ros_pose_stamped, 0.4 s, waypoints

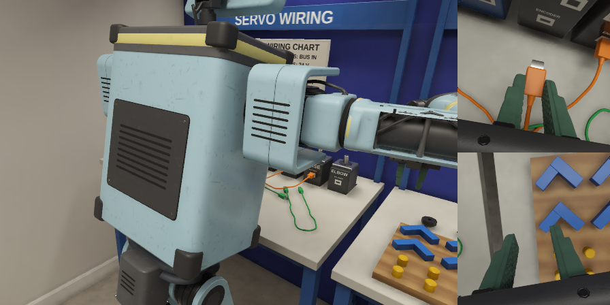R 394 -405 221, 30 5 -95, 14 -99 -1, 36. L 538 397 104, 54 4 -84, 8 -100 0, 20. Base. Camera -494 -508 566, 73 60 -34, 64 -77 2
right_pose: {position: {x: 0.3940, y: -0.4049, z: 0.2213}, orientation: {x: -0.986, y: -0.067, z: -0.155, w: 0.014}}
right_gripper: {position: 0.0362}
left_pose: {position: {x: 0.5382, y: 0.3972, z: 0.1036}, orientation: {x: -0.959, y: -0.039, z: -0.280, w: 0.011}}
left_gripper: {position: 0.0197}
base: {forward: 0.0000, left: 0.0000, turn_left: 0.000}

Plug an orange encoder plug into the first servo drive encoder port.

right_pose: {position: {x: 0.3942, y: -0.4050, z: 0.2218}, orientation: {x: -0.986, y: -0.067, z: -0.155, w: 0.014}}
left_pose: {position: {x: 0.5849, y: 0.3965, z: 0.0596}, orientation: {x: -0.959, y: -0.007, z: -0.284, w: -0.001}}
left_gripper: {position: 0.0000}
base: {forward: 0.0002, left: 0.0000, turn_left: 0.000}
